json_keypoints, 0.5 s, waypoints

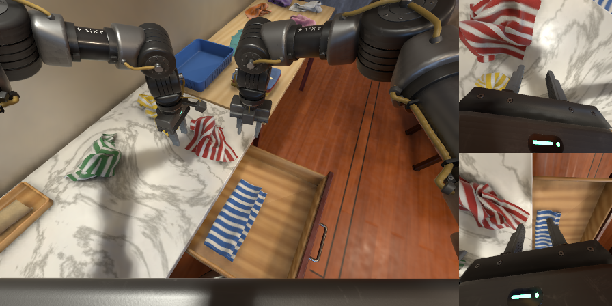R 572 -60 954, 0 0 -100, -24 -97 0, 45. L 558 159 947, -1 0 -100, -95 32 0, 44. Base. Head 0 54. Camera 123 0 1462, 58 0 -81, 0 -100 0
{"right": {"points": [572.4, -59.7, 1073.8, 579.7, -28.2, 953.8, 564.3, -90.9, 953.7]}, "left": {"points": [558.3, 159.1, 1066.8, 527.0, 169.2, 947.0, 588.1, 148.6, 946.7]}, "base": [0.0, 0.0, 0.000], "head": [0.001, 0.950]}

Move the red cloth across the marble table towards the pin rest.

{"right": {"points": [576.6, -19.2, 1035.0, 600.5, 2.1, 914.9, 551.4, -40.0, 915.1]}, "left": {"points": [603.7, 150.9, 1033.2, 574.3, 164.8, 913.3, 632.2, 136.4, 913.1]}, "base": [0.2, 0.0, 0.000], "head": [0.004, 0.950]}
